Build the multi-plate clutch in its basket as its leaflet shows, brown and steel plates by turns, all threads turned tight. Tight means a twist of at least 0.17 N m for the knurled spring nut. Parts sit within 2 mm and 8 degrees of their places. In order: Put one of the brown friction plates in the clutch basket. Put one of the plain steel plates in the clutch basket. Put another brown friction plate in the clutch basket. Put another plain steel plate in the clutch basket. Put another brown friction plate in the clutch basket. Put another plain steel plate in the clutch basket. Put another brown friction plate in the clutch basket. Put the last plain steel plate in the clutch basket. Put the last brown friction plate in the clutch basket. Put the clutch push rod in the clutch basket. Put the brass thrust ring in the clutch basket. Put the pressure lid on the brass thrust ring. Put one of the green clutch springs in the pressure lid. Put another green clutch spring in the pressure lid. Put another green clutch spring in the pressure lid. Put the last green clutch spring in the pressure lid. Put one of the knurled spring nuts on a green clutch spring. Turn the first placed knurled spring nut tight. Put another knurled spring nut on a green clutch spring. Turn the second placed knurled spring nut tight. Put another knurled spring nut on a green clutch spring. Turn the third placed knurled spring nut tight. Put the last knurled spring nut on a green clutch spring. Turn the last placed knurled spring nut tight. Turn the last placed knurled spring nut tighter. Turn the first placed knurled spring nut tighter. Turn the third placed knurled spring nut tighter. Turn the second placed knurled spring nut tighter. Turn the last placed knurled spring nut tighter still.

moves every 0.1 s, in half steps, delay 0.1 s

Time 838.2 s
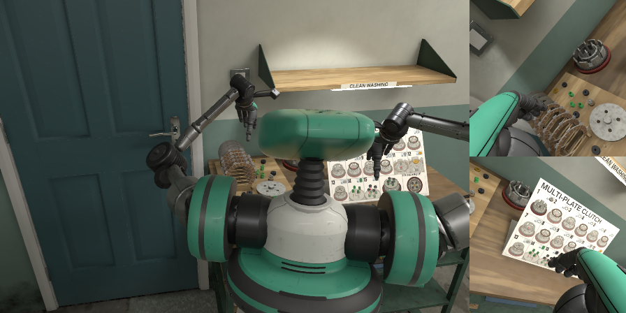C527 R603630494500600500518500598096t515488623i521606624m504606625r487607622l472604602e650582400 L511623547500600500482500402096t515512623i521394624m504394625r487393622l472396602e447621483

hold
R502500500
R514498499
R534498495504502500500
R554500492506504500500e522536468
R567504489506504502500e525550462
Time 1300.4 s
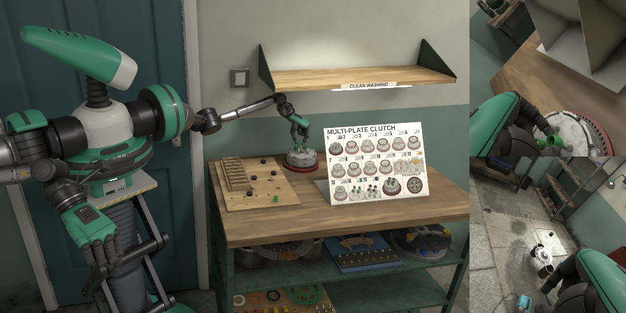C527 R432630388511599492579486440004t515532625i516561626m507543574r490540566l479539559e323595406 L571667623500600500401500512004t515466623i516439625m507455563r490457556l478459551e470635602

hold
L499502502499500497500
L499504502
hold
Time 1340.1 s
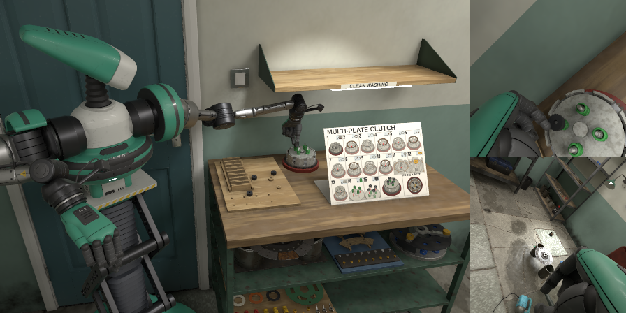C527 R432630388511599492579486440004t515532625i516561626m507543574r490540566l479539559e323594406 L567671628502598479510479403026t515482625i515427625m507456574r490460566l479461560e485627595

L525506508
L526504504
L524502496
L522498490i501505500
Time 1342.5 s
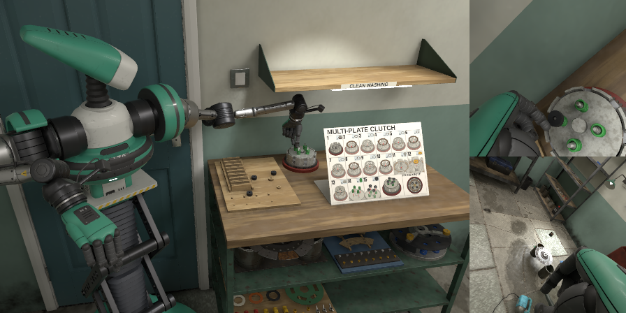C527 R432630388511599492579486440004t515532625i516561626m507543574r490540566l479539559e323594406 L567671626502598479511479403025t515482625i514427625m507456574r490460566l479461560e485626595

L517506518i501497501
L523506512
L526504507i502499501
L526500499i502502500
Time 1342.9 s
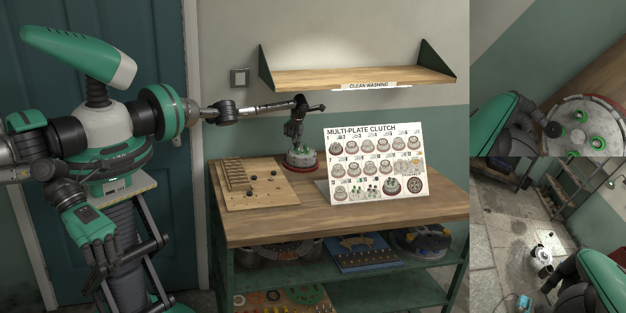C527 R432630388511599492579486440004t515532625i516561626m507543574r490540566l479539559e323595406 L570672630502598479512479403029t515482625i514421626m507456574r490460566l479461560e488623594

L524498491i502504500
L519496488i501506499
L512496484i501506499
L511496481i500507499
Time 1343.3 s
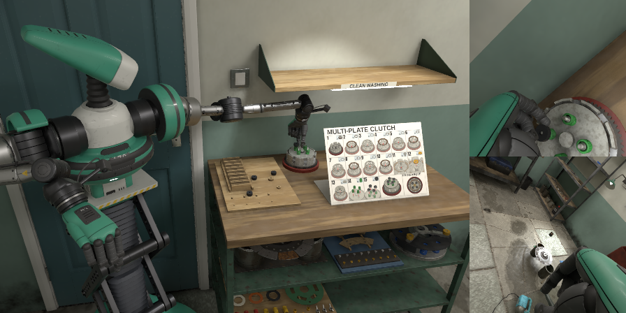C527 R433630388511599492579486440004t515532625i516561626m507543574r490540566l479539559e323595406 L574672628502598479511479403029t515482625i516421626m507456574r490460566l479461560e493619590

L512490484i500506499
L510484492i499504500
L498480499i499500500
L483486501i499498501e478510524
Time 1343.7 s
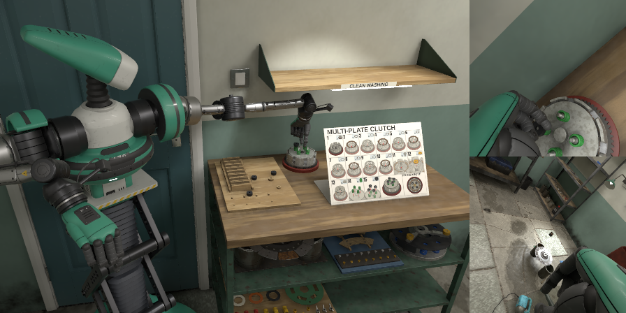C527 R433630388511599492579486440004t515532625i516561626m507543574r490540566l479539559e323594406 L576670626502598479511479403025t515482625i516428625m507456574r490460566l479461560e495616588

L465494500i499497500
L453498500
L457504498i500499500
L471512494
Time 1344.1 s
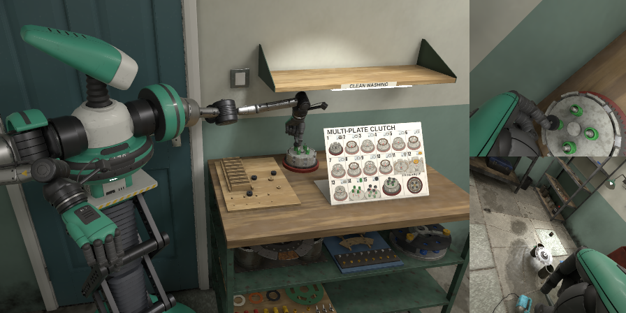C527 R433630388511599492579486440004t515532625i516561626m507543574r490540566l479539559e323594406 L569668626502598479511479403027t515482625i515425625m507456574r490460566l479461560e488623594

L492518498
L506518506
L511510513
L508504519
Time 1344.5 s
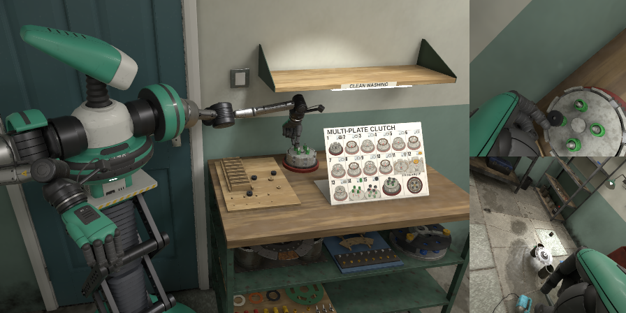C527 R432630388511599492579486440004t515532625i516561626m507543574r490540566l479539559e323594406 L567671626502598479511479403026t515482625i515426625m507456574r490460566l479461560e485626596

L514504520
L522504518i501496501
L527504509
L527502502i502501500
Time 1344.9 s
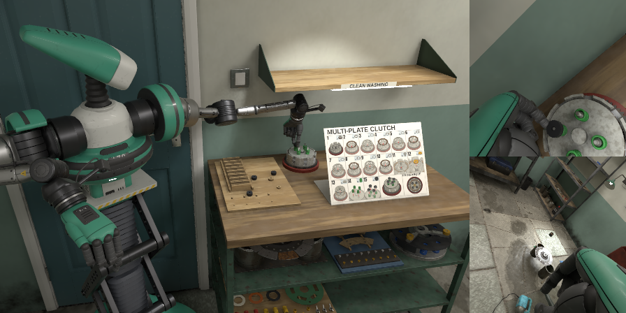C527 R432630388511599492579486440004t515532625i516561626m507543574r490540566l479539559e323594406 L569672630502598479512479403028t515482625i514422626m507456574r490460566l479461560e488623594

L525500494i502503500
L521496489i502505499
L514496485i501506499
L511496481i500507499
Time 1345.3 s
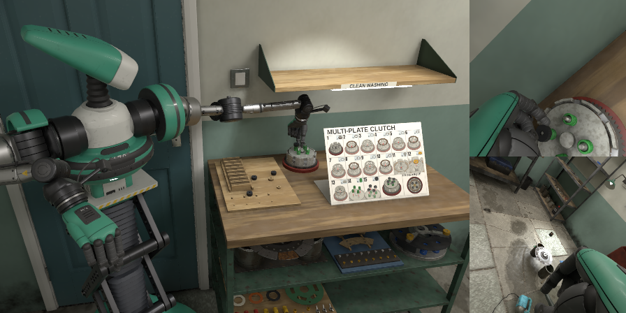C527 R433630388511599492579486440004t515532625i516561626m507543574r490540566l479539559e323594406 L574672629502598479511479403029t515482625i516420626m507456574r490460566l479461560e493618590

L511494481i500507500
L512484488i499505500
L502480497i499501500
L489484503i499498500e487498518
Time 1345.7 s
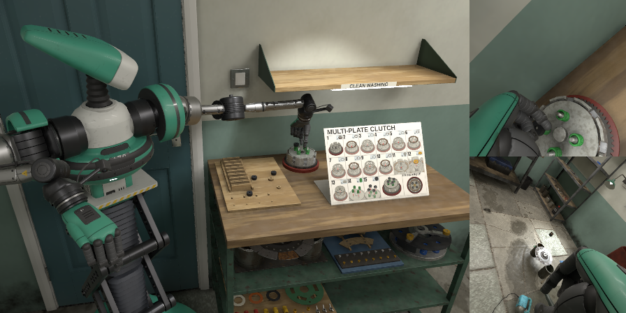C527 R433630388511599492579486440004t515532625i516561626m507543574r490540566l479539559e323594406 L576670625502598479511479403025t515482625i516428625m507456574r490460566l479461560e495616588

L473492502
L458494500i500498500
L455500501
L464510497
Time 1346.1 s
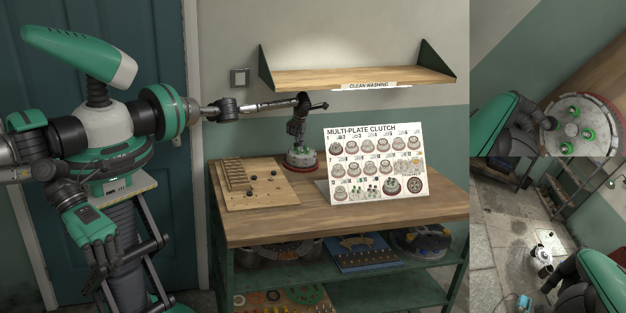C527 R433630388511599492579486440004t515532625i516561626m507543574r490540566l479539559e323594406 L570668626502598479511479403026t515482625i515425625m507456574r490460566l479461560e489621594

L483518494
L500518500
L509512508
L509504517
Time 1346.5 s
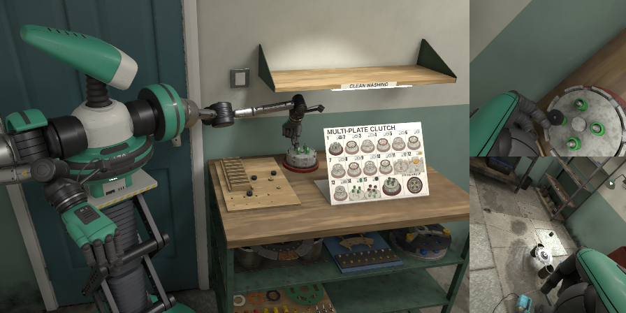C527 R432630388511599492579486440004t515532625i516561626m507543574r490540566l479539559e323594406 L567671625502598479511479403026t515482625i515426625m507456574r490460566l479461560e484626596

L511504521
L518504520i501496501
L525504513i501495501
L527504505
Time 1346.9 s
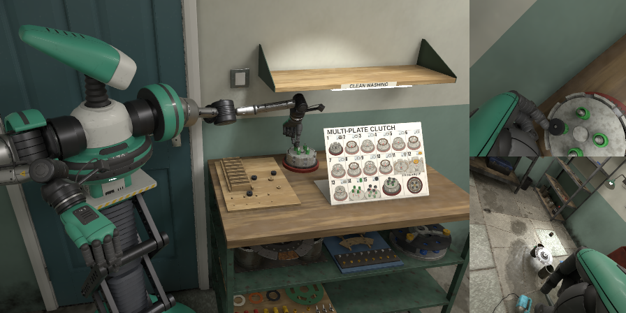C527 R432630388511599492579486440004t515532625i516561626m507543574r490540566l479539559e323594406 L568671629502598479512479403027t515482625i514424625m507456574r490460566l479461560e487623595

L527502498i502502500
L523500493i502505500
L516496489i501506500
L512496484i500507500
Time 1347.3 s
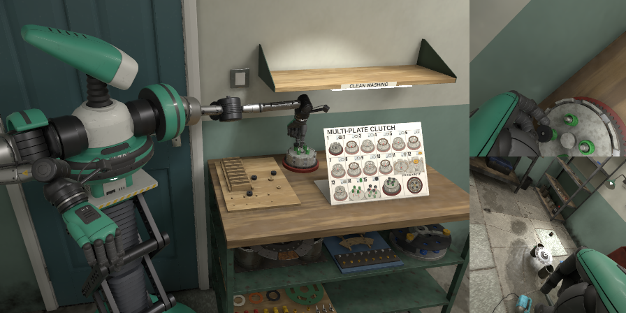C527 R433630388511599492579486440004t515532625i516561626m507543574r490540566l479539559e323594406 L573672629502598479511479403029t515482625i516419626m507456574r490460566l479461560e492618591

L511496481i500506499
L512488484i500507499
L508482491i499506499
L496482500i499499500
